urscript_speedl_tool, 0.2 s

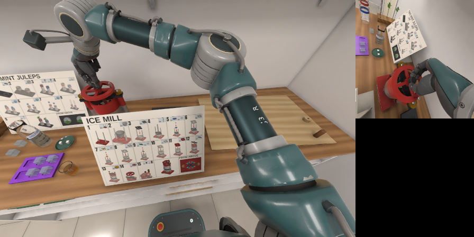R -313 249 395, 0 100 -2, -83 2 56, 14, tips 15 33 125, 24 62 125, 6 62 125, -10 43 56, -22 42 51. Base. Head -9 49. Camera 556, 0 75 66, 100 0 0

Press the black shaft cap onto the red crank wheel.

speedl(in_tool([-0.002, 0.000, 0.027, 0.04, -0.02, 0.00]), a=5)
rq_move(255)
set_thumb([0.004, 0.048, -0.028])
set_index([-0.006, -0.026, -0.011])
set_middle([0.000, -0.023, -0.013])
set_ring([0.000, 0.000, 0.000])
set_little([0.000, 0.000, 0.000])
set_base([0.000, 0.000, 0.00])
set_head([0.00, 0.00])
